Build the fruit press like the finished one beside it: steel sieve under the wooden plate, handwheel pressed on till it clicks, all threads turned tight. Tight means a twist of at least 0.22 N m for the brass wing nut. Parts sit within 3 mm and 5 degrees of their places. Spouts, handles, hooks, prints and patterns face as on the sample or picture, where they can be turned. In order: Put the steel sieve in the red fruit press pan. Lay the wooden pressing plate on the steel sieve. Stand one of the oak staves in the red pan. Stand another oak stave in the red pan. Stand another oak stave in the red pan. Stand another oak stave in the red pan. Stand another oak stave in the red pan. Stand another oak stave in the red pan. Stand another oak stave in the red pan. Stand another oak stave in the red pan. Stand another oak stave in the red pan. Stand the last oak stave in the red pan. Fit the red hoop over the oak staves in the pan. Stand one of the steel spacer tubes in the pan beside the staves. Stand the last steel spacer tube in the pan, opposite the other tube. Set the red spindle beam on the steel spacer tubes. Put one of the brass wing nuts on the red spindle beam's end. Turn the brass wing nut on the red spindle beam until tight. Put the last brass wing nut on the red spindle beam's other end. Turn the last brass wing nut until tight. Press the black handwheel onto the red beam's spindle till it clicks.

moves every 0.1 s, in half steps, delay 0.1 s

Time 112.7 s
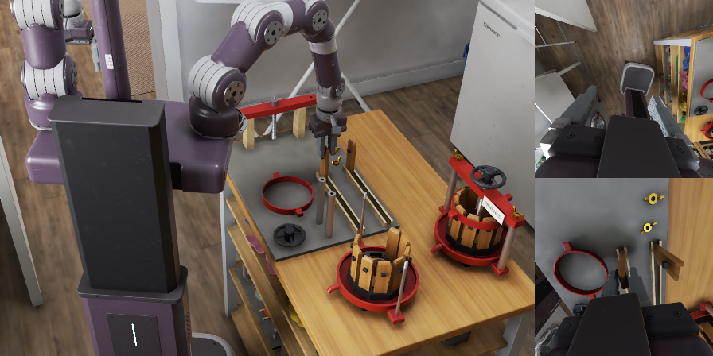C540 R546826664500600500593500536023e526704644 L378761672500600499600500492094e380649629

R498498499
R498496499500500500477
hold
hold
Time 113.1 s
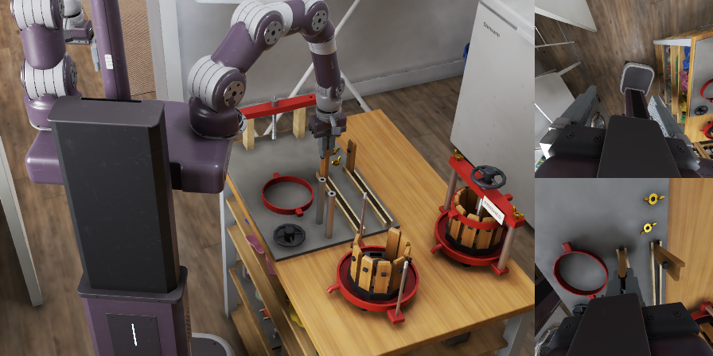C540 R546826664500600500593500536011e526705644 L378761672500600499600500492094e380649629

R499498498
R499496498
R499484498
R499466498
R497442497500504500500
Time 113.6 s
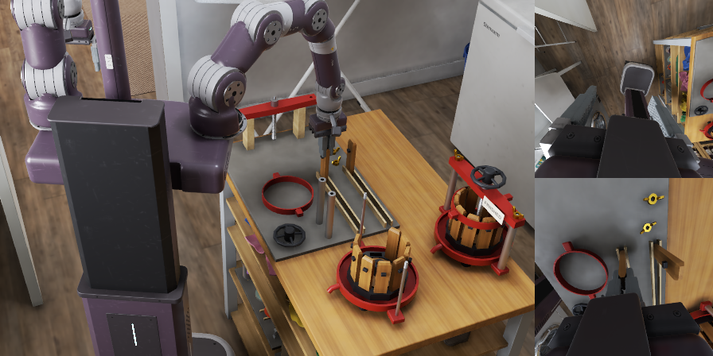C540 R546825664500600500593500536011e526703644 L378761672500600499600500492094e380649629

R496418493500510500500
R492402477500518500500
R491398460499524502500
R489406438499528502500
